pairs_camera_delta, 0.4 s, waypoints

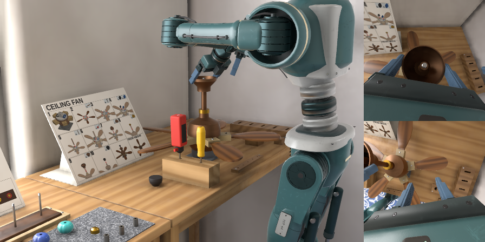R 215 -206 1950, -33 90 28, 16 -24 96, 56. L 84 -163 1814, -40 56 72, 81 -15 57, 99. Base. Camera 1358, -1 -97 -23

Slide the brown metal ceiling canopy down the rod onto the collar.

R: position x=+0 y=+1 z=+0 | L: position x=+2 y=+62 z=+14 rotation rx=+0.0 ry=+0.1 rz=+0.0 grip=-10
